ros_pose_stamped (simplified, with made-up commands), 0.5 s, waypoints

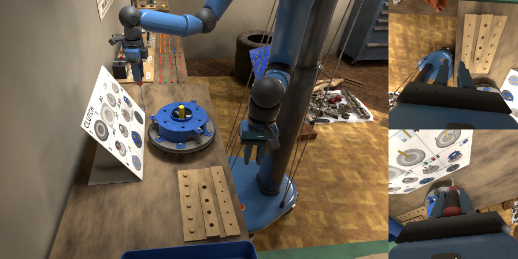R 575 31 257, -1 0 -100, -22 -98 1, 31. L 225 472 201, 1 2 -100, 99 -14 1, 24. Base. Camera 459 991 742, -9 -78 -63, -99 10 1
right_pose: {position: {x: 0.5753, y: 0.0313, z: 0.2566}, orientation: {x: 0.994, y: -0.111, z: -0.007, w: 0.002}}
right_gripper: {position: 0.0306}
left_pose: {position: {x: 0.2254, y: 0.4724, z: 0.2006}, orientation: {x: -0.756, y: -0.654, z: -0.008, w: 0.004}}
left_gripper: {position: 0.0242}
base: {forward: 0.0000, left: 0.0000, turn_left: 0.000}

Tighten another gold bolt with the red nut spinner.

right_pose: {position: {x: 0.5722, y: 0.0306, z: 0.2589}, orientation: {x: 0.994, y: -0.111, z: -0.005, w: 0.001}}
right_gripper: {position: 0.0002}
left_pose: {position: {x: 0.2225, y: 0.4717, z: 0.2017}, orientation: {x: -0.756, y: -0.654, z: -0.010, w: 0.003}}
base: {forward: 0.0005, left: 0.0008, turn_left: 0.000}
